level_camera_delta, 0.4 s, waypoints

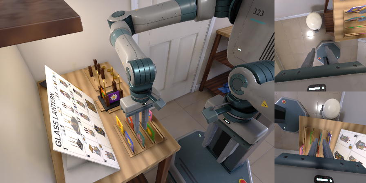R 9 522 384, 0 100 0, -87 0 -49, 22. L 224 452 250, 0 100 0, -50 0 86, 46. Base. Camera 630, 0 66 75, 100 1 0

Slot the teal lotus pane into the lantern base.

R498532501 L500500500500500500500 B500500500
